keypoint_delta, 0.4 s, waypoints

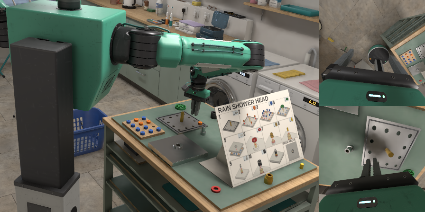R 221 750 1632, 0 100 0, -82 -1 57, 9. L -407 430 1856, 0 100 0, 96 0 -27, 110. Base. Camera 837, 3 41 91, 100 -7 0

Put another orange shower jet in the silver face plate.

R354499487518501487481501511 L500501501499500501499500501 B500500500
